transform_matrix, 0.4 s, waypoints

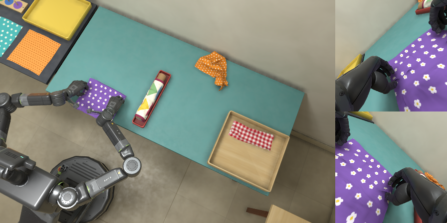R 617 -122 29, 18 3 -98, 97 15 18, 24, tips 15 28 124, 21 66 125, 4 66 125, -13 67 122, -28 69 110. L 610 95 28, 18 -3 -98, -97 13 -18, 22, tips 15 -28 124, 21 -65 125, 4 -65 125, -12 -66 122, -28 -68 109. Base. Camera 291 -616 1626, 25 11 -96, 43 -90 1
right matrix: -0.154 0.971 0.182 0.617 0.988 0.151 0.029 -0.122 0.001 0.184 -0.983 0.029; gripper: 0.024; thumb: 0.015 0.028 0.124; index: 0.021 0.066 0.125; middle: 0.004 0.066 0.125; ring: -0.013 0.067 0.122; little: -0.028 0.069 0.110
left matrix: -0.131 -0.974 0.183 0.610 -0.991 0.128 -0.026 0.095 0.002 -0.185 -0.983 0.028; gripper: 0.022; thumb: 0.015 -0.028 0.124; index: 0.021 -0.065 0.125; middle: 0.004 -0.065 0.125; ring: -0.012 -0.066 0.122; little: -0.028 -0.068 0.109
base: 0.000 0.000 0.000

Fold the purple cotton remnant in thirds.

right matrix: -0.155 0.978 0.139 0.613 0.988 0.153 0.023 -0.123 0.001 0.141 -0.990 0.030; gripper: 0.041; thumb: 0.015 0.018 0.124; index: 0.021 0.075 0.125; middle: 0.004 0.075 0.125; ring: -0.013 0.076 0.122; little: -0.028 0.077 0.110
left matrix: -0.131 -0.981 0.145 0.605 -0.991 0.129 -0.021 0.096 0.002 -0.147 -0.989 0.030; gripper: 0.041; thumb: 0.015 -0.018 0.124; index: 0.021 -0.075 0.125; middle: 0.004 -0.076 0.125; ring: -0.012 -0.076 0.122; little: -0.028 -0.078 0.109
